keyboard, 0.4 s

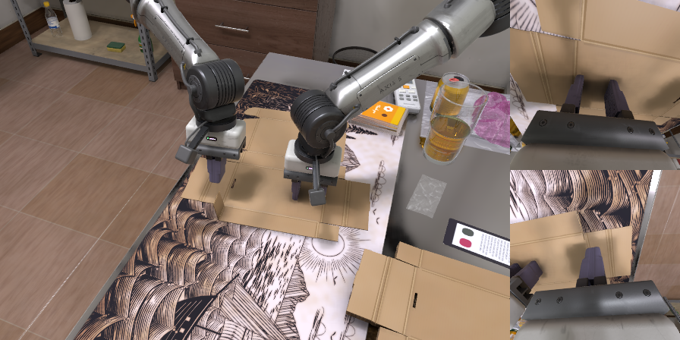R -72 545 554, -4 98 -18, -98 0 22, 0. L 101 589 546, 0 100 0, -97 0 23, 36. Base. Camera 605, 0 70 72, 100 0 0

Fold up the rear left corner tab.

R> a9 f15 w75
